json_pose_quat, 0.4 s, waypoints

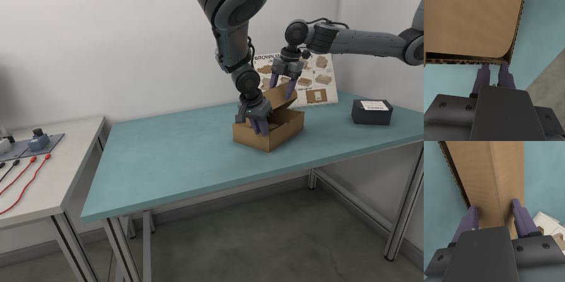R 452 -93 175, 26 -3 -96, 96 -8 26, 59. L 435 70 85, -2 -38 -92, -100 6 -1, 18. Base. Camera 61 707 408, 63 -65 -43, -75 -66 -10
{"right": {"position": [0.452, -0.093, 0.175], "rotation": [0.099, 0.728, 0.673, 0.089], "gripper": 0.059}, "left": {"position": [0.435, 0.070, 0.085], "rotation": [0.141, 0.672, -0.714, 0.137], "gripper": 0.018}, "base": [0.000, 0.000, 0.000]}

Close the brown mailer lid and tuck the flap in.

{"right": {"position": [0.455, -0.094, 0.134], "rotation": [0.048, 0.732, 0.678, 0.043], "gripper": 0.084}, "left": {"position": [0.433, 0.071, 0.081], "rotation": [0.139, 0.673, -0.715, 0.131]}}
